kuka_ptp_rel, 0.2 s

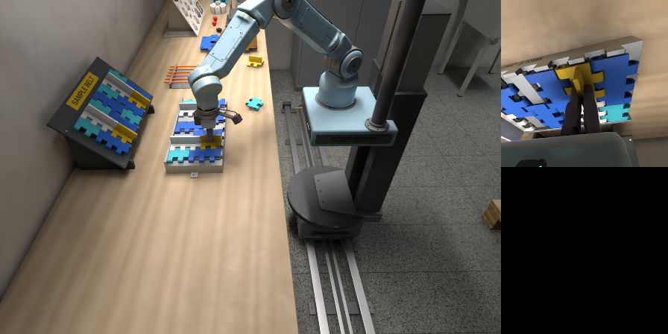R joints -29 45 10 84 -25 60 25, 541 346 77, 1 1 -100, -2 100 1, 5. Torso joints 485. Base. Camera 407 1194 738, 1 -73 -68, -100 0 -1

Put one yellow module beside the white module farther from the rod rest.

PTP_REL {A1 -0.05, A2 0.18, A3 -0.03, A4 0.27, A5 0.11, A6 -0.53, A7 0.26}
GRIP(0.0)
